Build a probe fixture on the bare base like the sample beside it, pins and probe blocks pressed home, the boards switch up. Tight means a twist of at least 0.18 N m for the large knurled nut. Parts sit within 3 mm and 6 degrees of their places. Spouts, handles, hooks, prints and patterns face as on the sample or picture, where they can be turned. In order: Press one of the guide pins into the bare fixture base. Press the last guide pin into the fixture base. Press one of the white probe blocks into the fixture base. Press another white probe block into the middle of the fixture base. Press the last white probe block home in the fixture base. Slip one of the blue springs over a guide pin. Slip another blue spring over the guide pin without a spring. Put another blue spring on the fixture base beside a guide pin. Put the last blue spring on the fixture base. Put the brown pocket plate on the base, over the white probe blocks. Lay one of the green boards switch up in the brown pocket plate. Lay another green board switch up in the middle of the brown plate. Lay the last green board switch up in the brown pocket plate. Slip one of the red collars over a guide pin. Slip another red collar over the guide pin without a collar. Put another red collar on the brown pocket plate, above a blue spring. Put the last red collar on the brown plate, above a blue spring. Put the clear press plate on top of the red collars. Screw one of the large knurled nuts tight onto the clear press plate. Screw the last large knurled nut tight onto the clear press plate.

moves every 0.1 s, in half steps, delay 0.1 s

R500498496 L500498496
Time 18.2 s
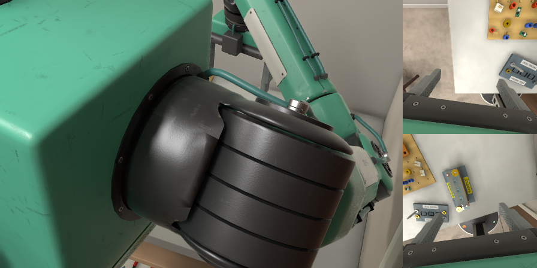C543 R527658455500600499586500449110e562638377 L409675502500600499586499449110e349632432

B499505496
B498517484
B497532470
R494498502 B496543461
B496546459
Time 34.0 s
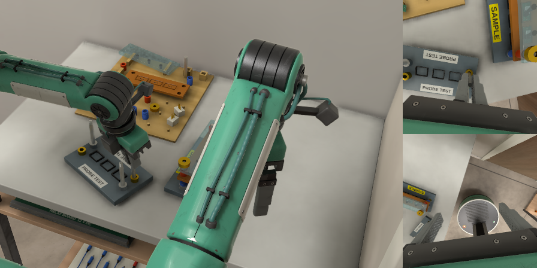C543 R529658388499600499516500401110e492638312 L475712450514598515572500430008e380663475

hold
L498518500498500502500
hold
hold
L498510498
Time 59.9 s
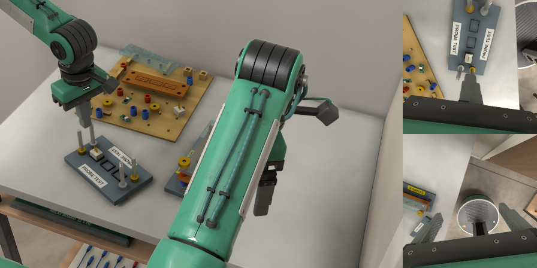C543 R530658389499600499516500401110e492638312 L446702469500600500430500428000e371615517

L486542503
L496546500e489540479
L498538498
L498528496
L498522498
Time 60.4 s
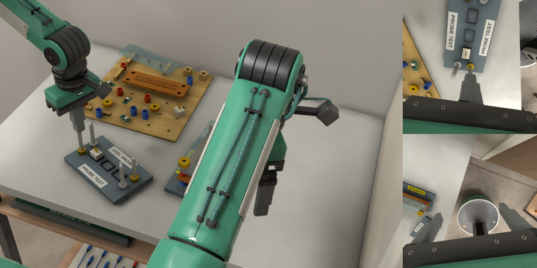C543 R530658389499600499516500401110e492638312 L442707470500600499430499428000e368618515

L496528500
L496530500
hold
hold
hold
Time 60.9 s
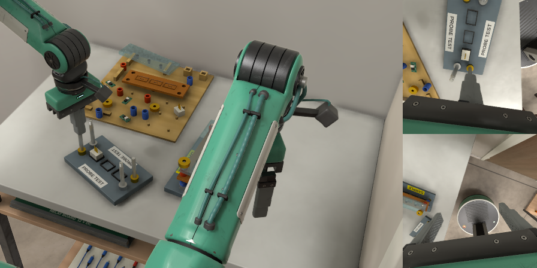C543 R529658388499600500516500401110e492638312 L442708469500600500430500429000e368619515

L494504504
L494476506500500500531
L499434516
L500408532
L500448566500504500500
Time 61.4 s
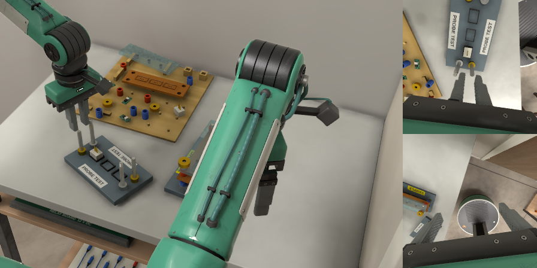C543 R530658389499600499516499401110e492638312 L442702472500600500430500428030e369612518

L504502602500508500500
L507534624500508500500
L508544628500506500500
L506546626500506500500
L503544622500506500500e485536491
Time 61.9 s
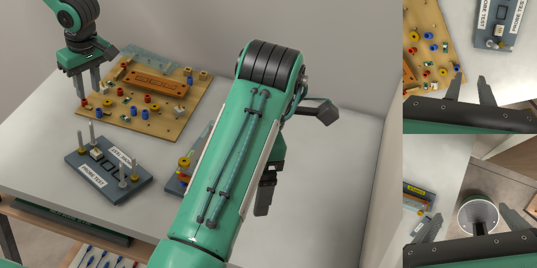C543 R530658389499600499516500401110e492638312 L444702499500600499427500432031e376589526

L503544616502506500500e481560485
L502546608502506500500
L503542580
L501536548
L499520518
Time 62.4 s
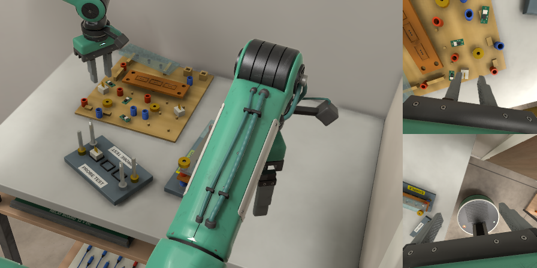C543 R529658388499600499516500401110e492638312 L446713527500600499423499436031e373601523

L498504502
hold
hold
L500506496500488500500
L500514494500478502500
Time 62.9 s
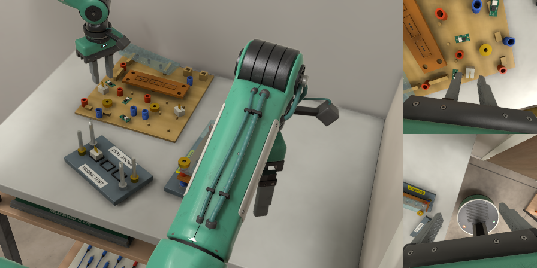C543 R530658388499600499516500401110e492638312 L446717531500600499423500436031e373604522

L498528494500482502500
L500534498
L498532498
L498520498
L498510498
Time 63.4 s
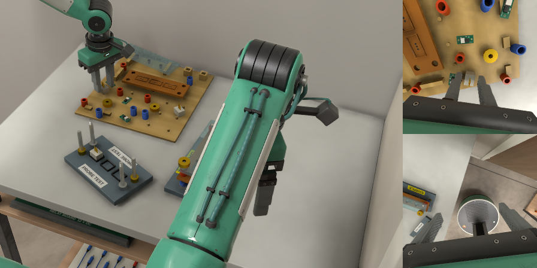C543 R530658389499600499516500401110e492638312 L447725530499600499431499428031e373613519

hold
hold
L498496498500500500469
hold
hold
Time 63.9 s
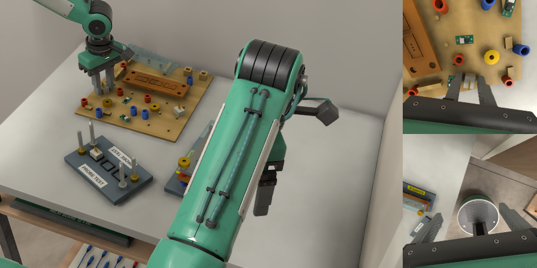C543 R530658388499600499516500401110e492638312 L446726530499600499431499428030e373615518

hold
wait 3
L500474494
L501452486
L507446449
L514452407
